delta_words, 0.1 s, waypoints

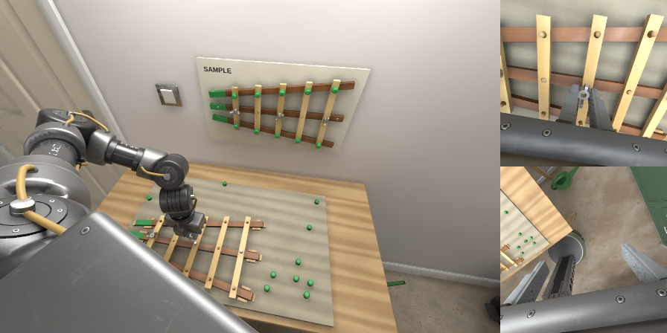R 519 242 65, 0 100 0, 84 0 -54, 110. L -194 696 346, 0 100 1, 97 0 -25, 16. Base. Head 33 47. Camera 781, 0 73 69, 100 0 0

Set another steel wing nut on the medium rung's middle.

R right 0 L right 7 near 10 ccw 2 close 16 B499500499
